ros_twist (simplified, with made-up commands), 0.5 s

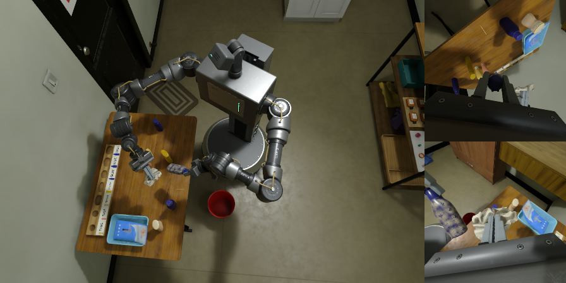R 644 -118 1019, 30 64 -71, 95 -18 25, 2. L 521 17 981, 39 -56 -73, 85 -9 52, 28. Base. Camera 721 390 2344, -28 -25 -93, -56 83 -5

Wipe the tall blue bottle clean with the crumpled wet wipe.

right_twist: {linear: {x: 0.000, y: 0.000, z: 0.000}, angular: {x: 0.00, y: 0.00, z: 0.00}}
right_gripper: {position: 0.000}
left_twist: {linear: {x: 0.000, y: 0.000, z: 0.000}, angular: {x: 0.00, y: 0.00, z: 0.00}}
left_gripper: {position: 0.015}
cmd_vel: {linear: {x: 0.000, y: 0.000}, angular: {z: -0.117}}
